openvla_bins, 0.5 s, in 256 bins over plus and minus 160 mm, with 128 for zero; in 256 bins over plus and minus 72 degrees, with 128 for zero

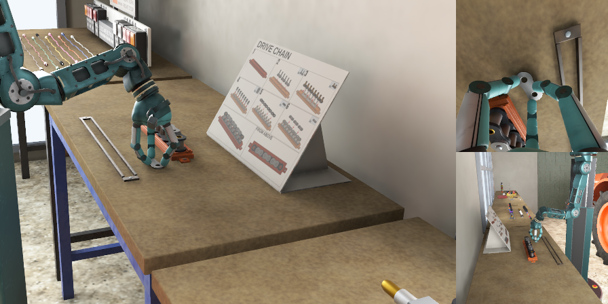R -184 15 1447, -4 93 36, -93 -17 34, 35, tips 0 -33 151, 8 5 152, -30 17 152. Base. Camera 551, 4 -93 -35

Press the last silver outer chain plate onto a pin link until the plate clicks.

128 117 124 128 128 128 34 128 128 128 128 128 128 128 128 128 128 128 128
